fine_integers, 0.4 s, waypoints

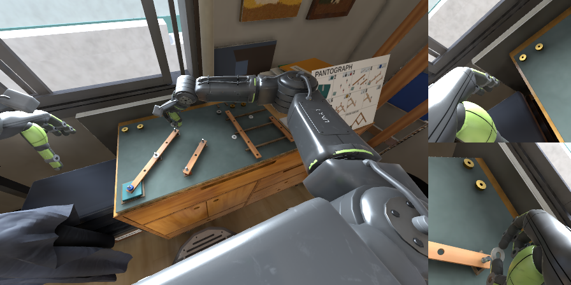R 568 -28 71, 0 0 -100, 87 49 0, 7, tips 18 31 107, 18 62 108, 6 45 64, -10 42 58, -22 41 52. L 440 252 206, 0 0 -100, -100 0 0, 96, tips 15 12 123, 21 -106 124, 4 -106 125, -13 -107 122, -28 -104 102. Base. Head -21 51. Camera 94 -26 497, 58 -23 -78, -36 -93 0
56772,-2796,7080,15781,27124,51,742,1768,3088,10665,1801,6182,10775,642,4478,6436,-975,4162,5764,-2171,4129,5249,43998,25180,20621,22179,-22202,7,9600,1502,1196,12309,2112,-10565,12424,395,-10618,12530,-1256,-10691,12154,-2815,-10438,10222,0,0,0,-3724,8902

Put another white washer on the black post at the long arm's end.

56810,-2795,5838,15763,27163,55,0,1762,3332,10466,1807,5733,10568,644,4486,6438,-991,4111,5779,-2104,4048,5319,43984,25154,20614,22181,-22209,-10,9600,1501,1196,12309,2112,-10564,12424,395,-10617,12530,-1257,-10692,12154,-2815,-10437,10222,-2,-2,2,-3704,8906
